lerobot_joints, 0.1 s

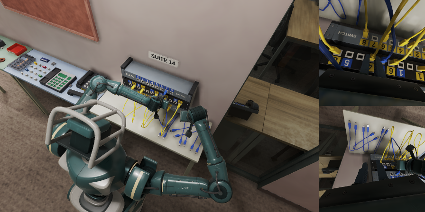R joints 141 70 -106 114 109 -88 23, 413 -290 1110, 40 17 -90, -39 92 0, 26. L joints 116 -4 -113 85 68 -68 97, 560 -87 981, 74 0 -67, 0 100 0, 14. Torso joints 309. Base. Camera -128 -345 1929, 54 23 -81, 44 -90 4
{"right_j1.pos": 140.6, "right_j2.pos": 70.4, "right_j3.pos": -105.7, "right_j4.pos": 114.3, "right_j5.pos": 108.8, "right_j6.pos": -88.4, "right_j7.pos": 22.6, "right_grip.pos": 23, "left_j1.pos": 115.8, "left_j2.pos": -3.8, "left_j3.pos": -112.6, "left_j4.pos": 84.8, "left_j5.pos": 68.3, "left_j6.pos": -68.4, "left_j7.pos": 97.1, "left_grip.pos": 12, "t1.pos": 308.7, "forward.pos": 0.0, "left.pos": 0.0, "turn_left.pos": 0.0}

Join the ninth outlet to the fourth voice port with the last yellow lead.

{"right_j1.pos": 140.5, "right_j2.pos": 70.3, "right_j3.pos": -105.8, "right_j4.pos": 114.1, "right_j5.pos": 108.8, "right_j6.pos": -88.3, "right_j7.pos": 22.5, "right_grip.pos": 23, "left_j1.pos": 115.0, "left_j2.pos": -3.7, "left_j3.pos": -112.8, "left_j4.pos": 83.5, "left_j5.pos": 68.0, "left_j6.pos": -67.7, "left_j7.pos": 96.4, "left_grip.pos": 0, "t1.pos": 308.7, "forward.pos": 0.0, "left.pos": 0.0, "turn_left.pos": 0.0}
